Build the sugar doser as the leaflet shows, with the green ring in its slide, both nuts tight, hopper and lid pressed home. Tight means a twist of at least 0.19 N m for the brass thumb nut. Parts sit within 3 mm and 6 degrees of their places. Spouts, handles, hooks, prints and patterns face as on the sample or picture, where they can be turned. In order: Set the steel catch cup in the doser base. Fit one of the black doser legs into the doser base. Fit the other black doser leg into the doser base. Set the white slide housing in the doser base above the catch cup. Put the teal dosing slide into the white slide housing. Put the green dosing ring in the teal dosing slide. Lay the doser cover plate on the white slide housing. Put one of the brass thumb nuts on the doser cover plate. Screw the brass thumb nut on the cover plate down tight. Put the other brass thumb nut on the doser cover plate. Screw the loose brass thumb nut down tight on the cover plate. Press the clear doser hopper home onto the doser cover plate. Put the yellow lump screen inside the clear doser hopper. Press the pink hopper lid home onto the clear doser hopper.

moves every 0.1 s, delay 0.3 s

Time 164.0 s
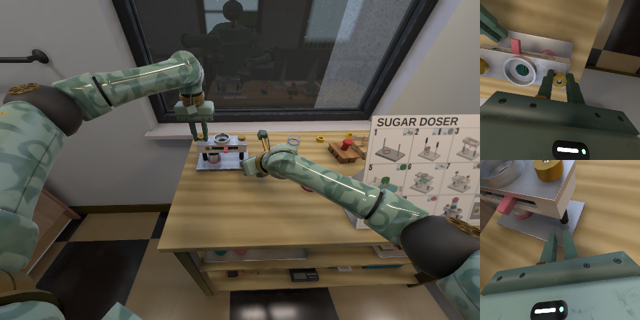C541 R501602361458563565584500554014e575563274 L462581368499600499401499512025e409531319

L505499500502552499500
L505499499502552499500
L506500499501552499500
L506500498501552499500
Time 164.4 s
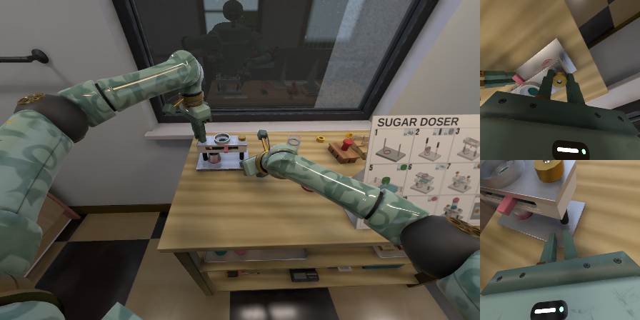C541 R501602361458563565584500554014e575563273 L461581368499600500438500579025e410535319

L506500498502553499500
L506500498502553499500
L506500497502553499500
L505500497502552499500
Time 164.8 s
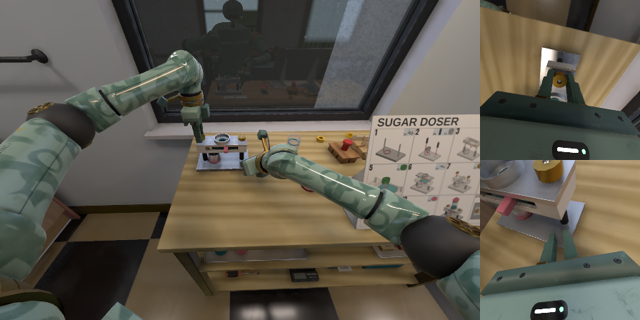C541 R501602361458563565584500554014e575563273 L461581368499600499510501599025e410539319

L505500497501552499500
L504500498501552499500
L503500497501552499500
L502500497501552499500
